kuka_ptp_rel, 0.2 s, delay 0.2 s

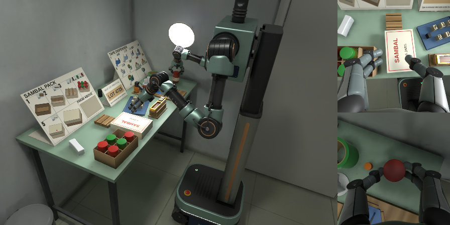R joints 8 26 94 -1 -92 159, 494 -488 95, 16 -45 -88, -94 -34 0, 39, tips 0 -28 145, 12 28 146, -12 29 146. L joints -10 19 133 18 -86 96, 460 260 188, 57 -8 -82, -14 -99 -1, 50, tips 0 34 145, 12 -32 146, -12 -33 147. Torso joints 756. Base. Camera -57 1219 847, 28 -80 -54, -93 -36 6

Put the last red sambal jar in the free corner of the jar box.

R: PTP_REL {A1 -0.98, A2 -3.25, A3 7.24, A4 -2.48, A5 -4.47, A6 -4.16}
R: GRIP(24.5)
L: PTP_REL {A1 0.05, A2 -0.11, A3 -0.04, A4 -0.07, A5 -0.05, A6 -0.08}
L: GRIP(49.4)
